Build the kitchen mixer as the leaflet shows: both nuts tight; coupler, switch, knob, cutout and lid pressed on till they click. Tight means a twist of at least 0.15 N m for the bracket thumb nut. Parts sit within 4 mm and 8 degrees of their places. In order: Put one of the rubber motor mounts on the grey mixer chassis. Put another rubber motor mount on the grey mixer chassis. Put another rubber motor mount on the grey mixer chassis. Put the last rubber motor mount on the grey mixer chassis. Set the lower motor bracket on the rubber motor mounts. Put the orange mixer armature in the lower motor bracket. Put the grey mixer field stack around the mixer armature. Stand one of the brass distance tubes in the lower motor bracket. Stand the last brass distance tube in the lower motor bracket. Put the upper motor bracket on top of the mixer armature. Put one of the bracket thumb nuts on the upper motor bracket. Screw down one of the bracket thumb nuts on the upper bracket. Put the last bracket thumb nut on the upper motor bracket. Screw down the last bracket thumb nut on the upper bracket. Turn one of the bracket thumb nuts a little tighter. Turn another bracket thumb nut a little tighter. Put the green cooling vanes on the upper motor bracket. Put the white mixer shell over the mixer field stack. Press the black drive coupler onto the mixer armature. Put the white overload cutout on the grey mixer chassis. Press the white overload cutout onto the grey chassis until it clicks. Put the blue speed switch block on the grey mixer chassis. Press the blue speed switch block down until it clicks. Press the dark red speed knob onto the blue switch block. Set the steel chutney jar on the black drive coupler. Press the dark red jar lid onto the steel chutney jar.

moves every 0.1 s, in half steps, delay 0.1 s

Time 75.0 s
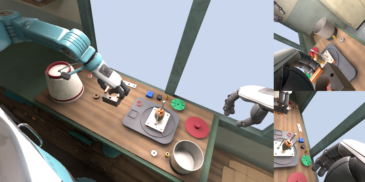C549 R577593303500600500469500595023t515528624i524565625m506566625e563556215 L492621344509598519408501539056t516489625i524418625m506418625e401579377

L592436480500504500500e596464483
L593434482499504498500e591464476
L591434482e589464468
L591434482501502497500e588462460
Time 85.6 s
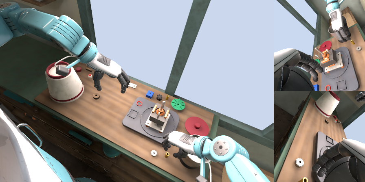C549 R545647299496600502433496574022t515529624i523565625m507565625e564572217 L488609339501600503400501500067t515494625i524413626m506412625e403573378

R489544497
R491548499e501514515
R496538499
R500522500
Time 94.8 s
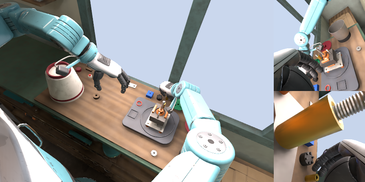C549 R552657370526594522446495584022t515528624i524565625m506566625e545587275 L488609339501600503400501500067t515494625i524413626m506412625e403573378

Ri500496500m500496500
Rt500503500i500496500m500496500
Rm500496500
Rt500503500i500496500m500496500
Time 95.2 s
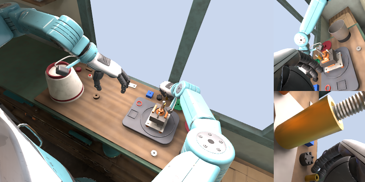C549 R552657370526594522446495584014t515532624i524560625m506560625e545587275 L488609339501600503400501500067t515494625i524413626m506412625e403573378

Rt500503500i500496500m500495500
Ri500496500m500495500
Rt500503500i500496500m500495500
Rt500501500i499500500m500500499
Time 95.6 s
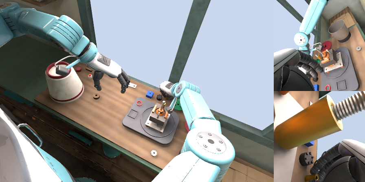C549 R552657370526594522446495584007t515534624i524556625m506555626e545587275 L488609339501600503400501500067t515494625i524413626m506412625e403573378

Rt500507498i499498499m500498498
Rt501512496i499496498m500496497
R500494500t501512496i499495498
R499480498i499494498m500494498
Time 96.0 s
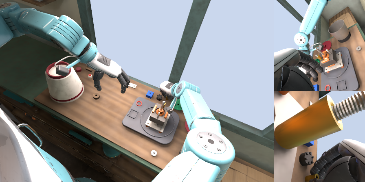C549 R552657370526594522446495584005t515536624i524556625m506555625e545587275 L488609339501600503400501500067t515494625i524413626m506412625e403573378

R497458492e520460491
R491436484e531436479
R484420472e539420466
R477412457e540412455
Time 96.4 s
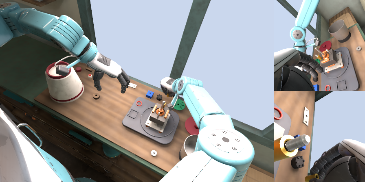C549 R551647368527594522446495584005t516536624i524556625m507555625e549579272 L488609339501600503400501500067t515494625i524413626m506412625e403573378

R475408449e534408449
R472406448e524412452
R472406446e518420452
R472406448e514430447
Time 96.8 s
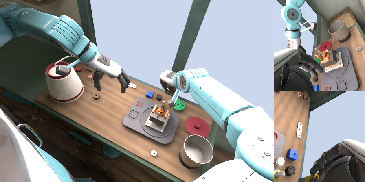C549 R546628358527594523446495584005t516536624i524556625m507555625e556561263 L488609339501600502400501500067t515494625i524413626m506412625e403573378

R472414442498492501500e516444440
R468428429498480501500e517468431
R465450415498468501500e523494418
R464472404498456501500e525518416
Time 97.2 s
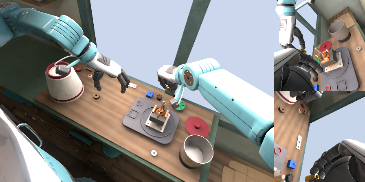C549 R539611344525594524439496579005t516536624i524556625m507555625e559549250 L488609339501600502400501500067t515494625i524413626m506412625e403573378

R470504415498456501500e522532427
R478542440498468501500e514538460
R490564470498482501500e509540484
R496562489e504528501
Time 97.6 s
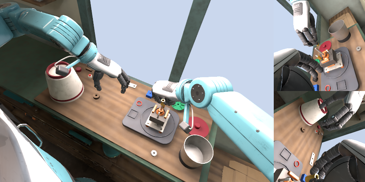C549 R534615329518594529421496561005t516536624i524556625m507555625e563554236 L488609339501600503400501500067t515494625i524413626m506412625e403573378

R499544496
R500518500
hold
R500500500
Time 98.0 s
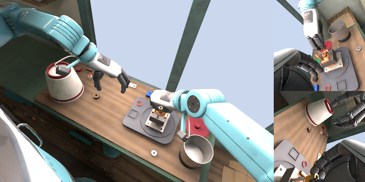C549 R533622329517594529420496560005t516536624i524556625m507555625e564558236 L488609339501600503400501500067t515494625i524413626m506412625e403573378

hold
R500500500501500502500
R500502500499500509500
R502506499499500515500
R502508499
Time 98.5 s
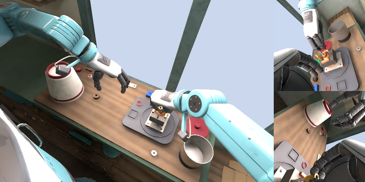C549 R533623329512595529420492560005t516536624i524556625m507555625e564561235 L488609339501600503400501500067t515494625i524413626m506412625e403573378

R500506500
R498506501
R500508500
hold
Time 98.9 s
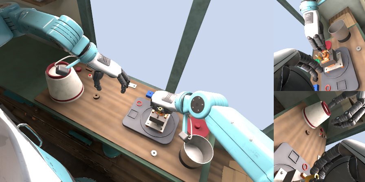C549 R533624329511595529420491560005t516536624i524556625m507555625e564562235 L488609339501600503400501500067t515494625i524413626m506412625e403573378

hold
R500502500
hold
hold
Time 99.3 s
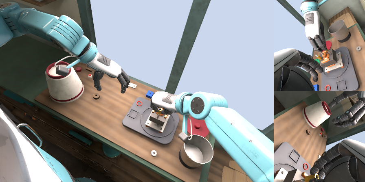C549 R533625328511595529420491560005t516536624i524556625m507555625e565562235 L488609339501600503400501500067t515494625i524413626m506412625e403573378

R500514500
R500528500
R500536500
R500534500
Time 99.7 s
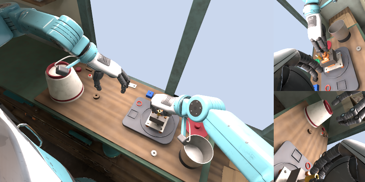C549 R533628328511595529420491560005t516536624i524556625m507555625e565564236 L488609339501600503400501500067t515494625i524413626m506412625e403573378

R498528501
R498518501
R500508500
hold
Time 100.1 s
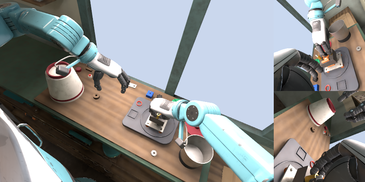C549 R533633328511595529420491560005t516536624i524556625m507555625e565567236 L488609339501600503400501500067t515494625i524413626m506412625e403573378

hold
R500502500 Li499499500m500501500
Lt500504500i498495500m499513496
Lt500510500i495488500m498534480
Lt500515499i494485499m499539462
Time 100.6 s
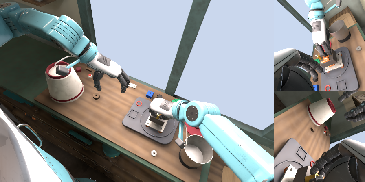C549 R533634328511595529420491560005t515536624i524556625m507555625e565567236 L488609339501600503400501500066t515495625i523411626m506416625e403573378

Rt502511497m499494497 Lt500514498i494490499m501529459
Li496494498
hold
Lm501501494
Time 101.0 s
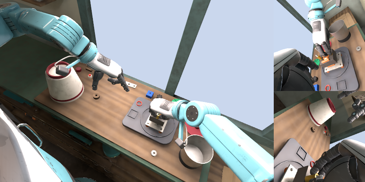C549 R533634328511595529420491560005t516536624i524556625m506555625e565567236 L488609339501600503400501500069t515510623i516396624m506456582e403573378

Lm500500495
hold
hold
R500500500t502509498i499496499m500495498 L504522526500484500500t500492502i499502501
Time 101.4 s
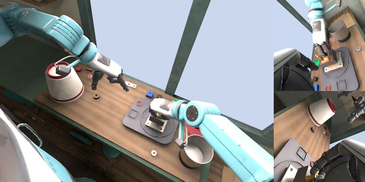C549 R533634328511595529420491560004t516536624i524556625m506555625e565567236 L488609339501600503400501500070t515512623i516398625m506457575e403573378

Rt501503499i500498499m500498499 L508544554499466498500t500486502i499508501
Rt500499500i500501500m500501500 L511568583499450498500t500485500i499512501
R500496500t500499500i500501500m500501500 L513580597499440498500t500488495i500511497
R504476499500502500500t500499500i500502500m500502500e501484496 L516586604500434500500t500490489i500509492
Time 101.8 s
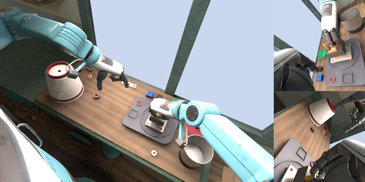C549 R533633328511595529420491560006t516535624i524556625m506555625e565567236 L490617349502600502402502479054t515500625i515406626m506457575e401578377

R511452496499504503500t500498500i500503500m500502500e500472487 L516588606500432500500t501489484i501509486e514540491
R538436481494514506500t500496500i500504500m500504500 L514588607499430498500t501490487i501510485e522540489
R568428465488526508500t500498499m500503499 L514586605499432498500t500491492i501510490e529540486
R590424453485534511500 L515580596499438498500t500496497i501505495
